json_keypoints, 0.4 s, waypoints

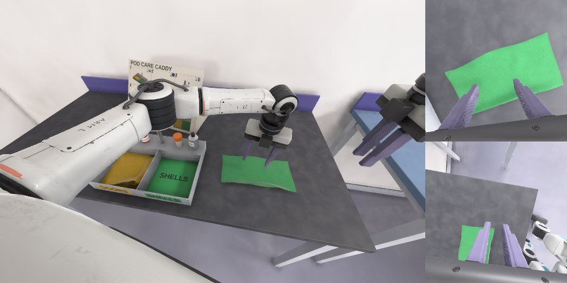R 520 -240 224, 1 0 -100, -97 -23 -1, 24. L 531 10 73, 2 5 -100, 2 -100 -5, 72. Base. Head 22 46. Camera 145 30 537, 64 26 -72, 37 -93 0
{"right": {"points": [518.9, -239.6, 344.3, 541.1, -234.9, 224.4, 498.3, -245.0, 224.2]}, "left": {"points": [527.7, 4.8, 193.2, 531.7, -35.7, 71.2, 529.5, 56.5, 75.5]}, "base": [0.0, 0.0, 0.000], "head": [0.383, 0.804]}

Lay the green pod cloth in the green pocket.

{"right": {"points": [518.9, -239.6, 344.2, 541.1, -234.8, 224.3, 498.3, -244.9, 224.1]}, "left": {"points": [543.3, 0.0, 177.8, 553.3, -45.2, 57.9, 533.3, 45.0, 57.8]}}
